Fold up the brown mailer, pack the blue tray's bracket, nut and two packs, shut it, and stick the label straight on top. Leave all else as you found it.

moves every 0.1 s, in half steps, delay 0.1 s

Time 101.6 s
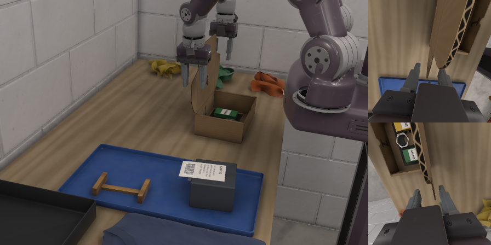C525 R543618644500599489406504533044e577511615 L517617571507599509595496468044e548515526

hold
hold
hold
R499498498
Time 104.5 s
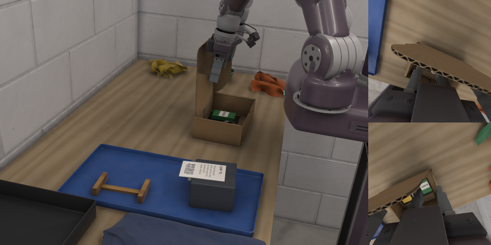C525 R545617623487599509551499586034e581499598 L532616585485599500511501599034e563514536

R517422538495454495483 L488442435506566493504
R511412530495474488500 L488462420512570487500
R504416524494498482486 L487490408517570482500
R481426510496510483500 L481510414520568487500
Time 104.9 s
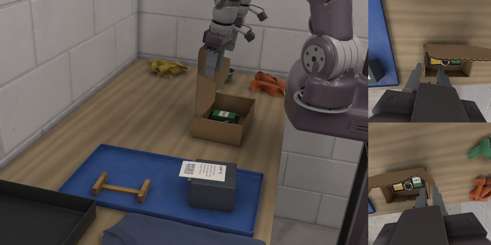C525 R549603631489599502527501596017e589494598 L530606572492599511551494586038e562503521

R455436497499510489492 L478520434522568493508
R425450478 L473528462525568500500
R406462463500502500500 L471530484527562507500
R414484449 L477524494523546508500
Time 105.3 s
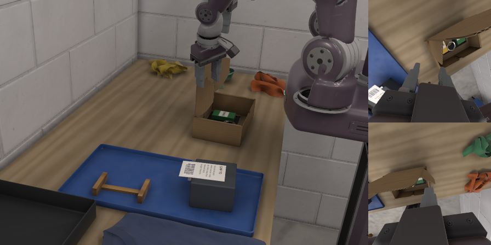C525 R540590631498600501532500595000e587493596 L525610559508596527584479549046e555504511

R436502442 L486514496513528505500
R467504460 L497504497505514503500
R490500483
R501498496 L502498499
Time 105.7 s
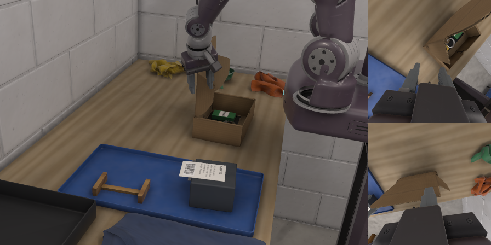C525 R526589621498600501532499595000e580495593 L521614558512593536594478526046e551508510

L502500499500500500500
R501498498500500500500
hold
R500498494 L501498498502502501500
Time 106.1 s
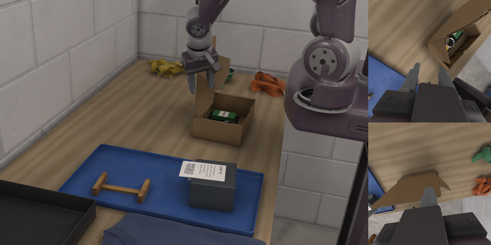C525 R526589621498600501532500595000e580495593 L521614558512593536594478525046e551509510

R500498477499498498500 L499500498507514506500
R502500461 L498502499511526513500
R523514460499498498500 L496504499514532516500
R549528469 L497506497514534516500
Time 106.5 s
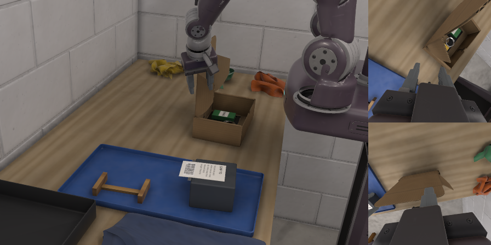C525 R526589617499600500532500595000e580495591 L521614558511592539597482515046e551509509

R573528473 L497504497515534514500
R586530471 L498506499515534514500
R579542473 L495506503514534516500
R566550478 L493506502512534516500
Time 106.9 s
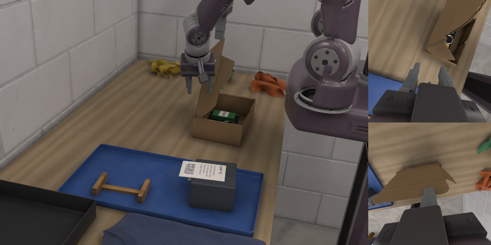C525 R539592611499600501531500595000e588491588 L520616558512588545599492489046e550512507

R556554482 L491506502513534514500
R552550483 L491508502515534514500
R559556480 L494506500514534516500
R563566479 L498504499514534516500
